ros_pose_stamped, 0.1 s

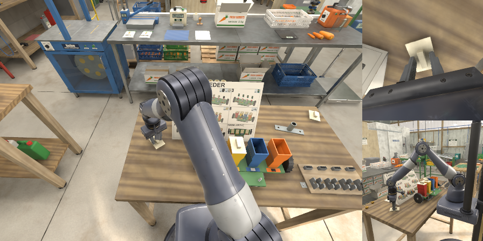R 474 297 25, 0 -1 -100, -62 78 0, 32. Base. Camera 19 157 716, 65 2 -76, 4 -100 0
pose: {position: {x: 0.4744, y: 0.2971, z: 0.0254}, orientation: {x: 0.329, y: -0.944, z: 0.002, w: 0.003}}
gripper: {position: 0.0316}
base: {forward: 0.0000, left: 0.0000, turn_left: 0.000}

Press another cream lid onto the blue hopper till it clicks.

pose: {position: {x: 0.4744, y: 0.2972, z: 0.0255}, orientation: {x: 0.329, y: -0.944, z: 0.002, w: 0.003}}
gripper: {position: 0.0000}
